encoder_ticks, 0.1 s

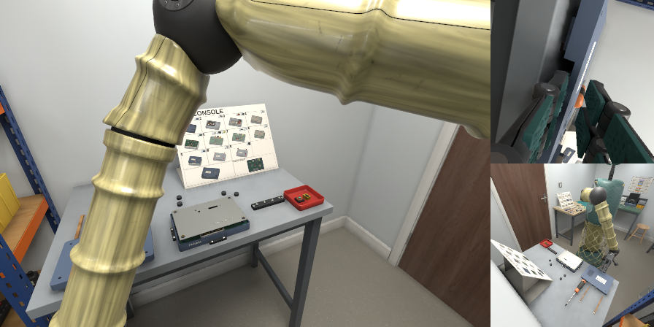R joints 104 -11 32 98 45 90 64, 794 45 31, 88 -41 -26, 23 -10 97, 20. Torso joints 664. Base. Camera 329 110 472, 57 -70 -44, -77 -63 1
3232,1926,2413,3166,2562,3073,2777,20,664,0,0,2048

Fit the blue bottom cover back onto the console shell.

3247,1931,2419,3174,2566,3069,2770,16,664,0,0,2048
